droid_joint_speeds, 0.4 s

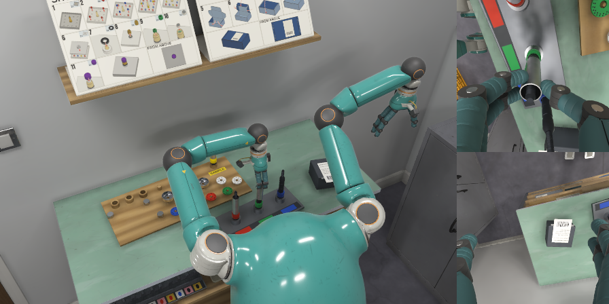R joints 134 23 78 88 61 115 -4, 341 -491 405, 0 0 -100, 0 100 0, 126, tips 0 -75 146, 12 74 147, -12 74 147. L joints 116 36 -79 94 -74 84 78, 430 -37 169, -4 -6 -100, 100 -6 -4, 15, tips 0 17 145, 12 -13 146, -12 -18 147. Torso joints 450. Base. Camera -671 374 1376, 72 -19 -67, -26 -96 -1

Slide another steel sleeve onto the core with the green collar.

[0.00, 0.00, 0.00, -0.01, 0.00, 0.00, 0.01, 0.00, 0.000, 0.000, 0.000, 0.000, 0.000, 0.000, 0.000, 0.000, 0.000, -0.08, -0.03, -0.06, 0.02, -0.09, -0.08, 0.01, 1.00, 0.000, 0.000, 0.000, 0.000, 0.000, 0.000, 0.000, 0.000, 0.000, 0.000, 0.000, 0.000, 0.000]
